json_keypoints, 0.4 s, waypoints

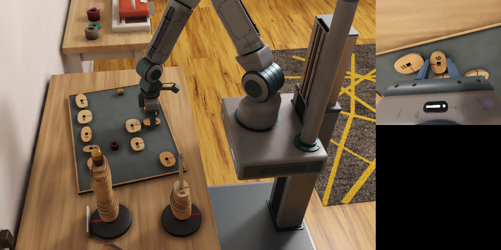R 439 -46 26, 1 0 -100, -3 100 0, 41. Base. Camera 438 1070 1014, -9 -73 -67, -99 11 1
{"arm": {"points": [438.6, -45.9, 145.8, 440.2, -76.3, 25.8, 438.4, -15.2, 25.8]}, "base": [0.0, 0.0, 0.000]}

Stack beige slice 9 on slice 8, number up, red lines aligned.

{"arm": {"points": [427.4, 12.6, 283.6, 420.6, -15.2, 163.7, 434.7, 39.7, 163.5]}}
